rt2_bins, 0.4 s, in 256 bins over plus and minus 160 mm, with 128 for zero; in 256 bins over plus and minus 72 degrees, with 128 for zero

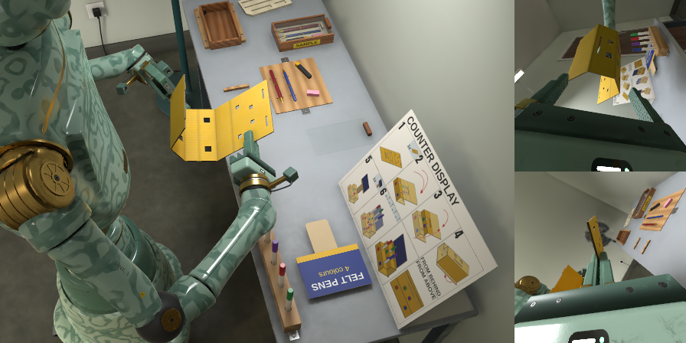R 436 -4 265, 11 99 0, 58 -7 -81, 3. L 277 193 235, 43 -88 22, 39 -4 -92, 110. Base. Camera 300 -778 1268, 11 56 -82, 98 -19 0

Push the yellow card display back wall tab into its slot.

0 128 128 128 128 128 128 254 128 103 130 127 125 128 14 128 128 128
